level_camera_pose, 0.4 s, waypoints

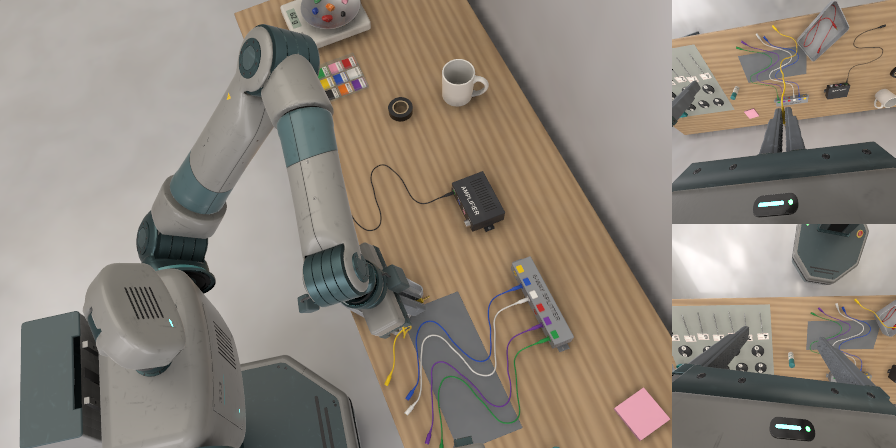R 75 1217 78, 0 100 0, -18 0 98, 128. L -2 1083 365, 38 91 14, -34 0 94, 6. Camera 1512, -11 90 43, 99 12 0
R519804270500600500482500598128 L499771341538591514466500594006

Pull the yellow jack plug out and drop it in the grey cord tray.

L490753337541590515465500594000
